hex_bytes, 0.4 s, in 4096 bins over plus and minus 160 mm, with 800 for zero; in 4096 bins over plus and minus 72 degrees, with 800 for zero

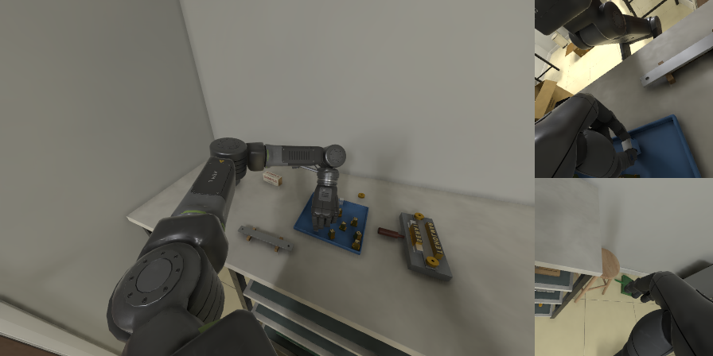R 456 259 -247, 0 100 0, 82 0 57, 96, tips 15 -12 123, 21 106 124, 4 106 125, -13 107 122, -28 104 102. L 129 468 390, 0 100 0, 30 0 95, 1, tips 15 -35 124, 16 -59 125, 7 -44 70, -10 -40 62, -21 -40 56. Base. Head 56 32. Camera 500, -4 57 82, 100 7 0

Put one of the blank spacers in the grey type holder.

80080080080080080000080080080080080080080080080080080080080080080087E8285FD80D7FD789FF78008008008008008008017FD7CA8017F57D97FD7F27EA800800800800800
